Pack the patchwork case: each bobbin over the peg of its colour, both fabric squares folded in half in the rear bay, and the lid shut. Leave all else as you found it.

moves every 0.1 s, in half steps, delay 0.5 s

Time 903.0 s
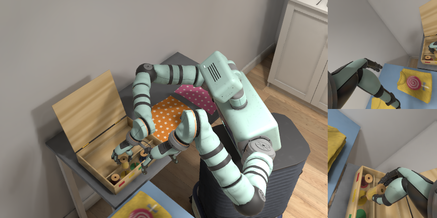C546 R456802469501600501402501478026t513519604i518556605m503558605e478753550 L496728413500600500596500529081t513510603i518411604m503410605e562735389

R500498504
R501498506
hold
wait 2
R503508501504500502500
R504522500507500505500
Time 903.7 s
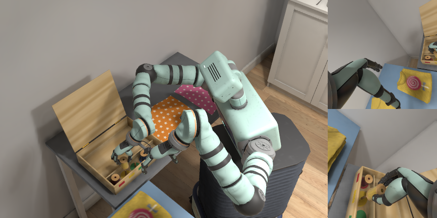C546 R456802469500600500402500478026t513519604i518556605m503558605e478754550 L496728413500600500596500529081t513510603i518411604m503410605e562735389

R504528500
R501528502
R501530502
R502532503
R502530503
R501526502
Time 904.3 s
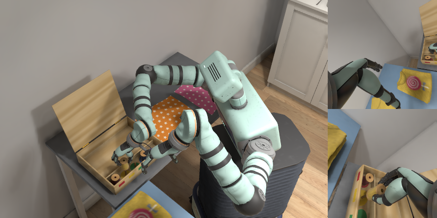C546 R456805469499600503402499478026t513519604i518556605m503558605e478755548 L496728413500600500596500529081t513510603i518411604m503410605e562735389

R501522502
R502514503
R502504503
R502500503
hold
